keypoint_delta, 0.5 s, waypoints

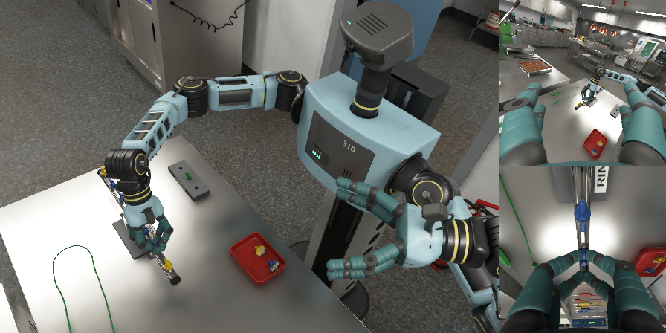R -176 773 504, 20 94 -26, 80 -1 60, 0, tips 18 -7 130, 19 10 131, -19 7 130, -19 -4 131. L 163 447 332, -95 19 25, 20 -24 95, 112, tips 19 66 131, 19 -66 131, -19 -66 131, -19 66 131. Base. Camera 1738, 4 70 71, 100 -6 0

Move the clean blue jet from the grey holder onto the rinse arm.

R520502508450499496449499470t500511495i500480490m500483490r500518490 L500500500500500500499500500 B500500500
